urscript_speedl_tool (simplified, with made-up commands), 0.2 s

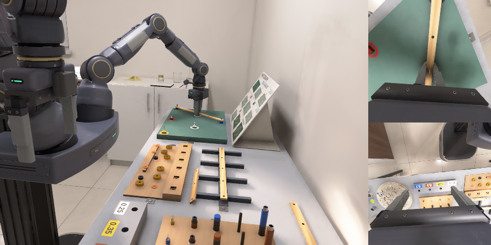R -216 174 414, 0 100 0, 13 0 99, 110. L 86 383 1366, 0 100 0, 71 0 70, 17. Base. Camera 430, 1 31 95, 100 -4 0

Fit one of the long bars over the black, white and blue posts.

right: speedl(in_tool([0.000, 0.000, 0.000, 0.00, 0.00, 0.00]), a=5)
right: rq_move(0)
left: speedl(in_tool([0.002, 0.002, 0.015, 0.00, 0.00, 0.00]), a=5)
left: rq_move(255)
set_base([0.000, 0.000, 0.00])
